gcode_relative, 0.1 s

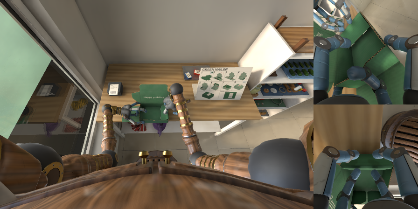R 521 -122 948, 1 1 -100, -69 72 0, 59, tips 0 -36 179, 36 0 179, -8 43 182, -37 4 180. L 506 107 899, -1 -94 -34, -100 1 0, 159, tips 0 71 180, 60 0 178, -1 -108 178, 26 0 113. Base. Head -1 62. Camera 98 0 1835, 47 -1 -88, -2 -100 0

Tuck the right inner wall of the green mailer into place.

T1 G91 G1 X0.0 Y0.0 Z0.0 A0.0 B0.0 C0.0 S51.9
T1 M100 (ring) 0.1 -1.1 0.0
T2 G91 G1 X0.0 Y0.0 Z0.0 A0.0 B0.0 C0.0 S145.5
T2 M100 (thumb) 0.0 -1.3 0.0
T2 M100 (middle) 0.3 1.4 1.7
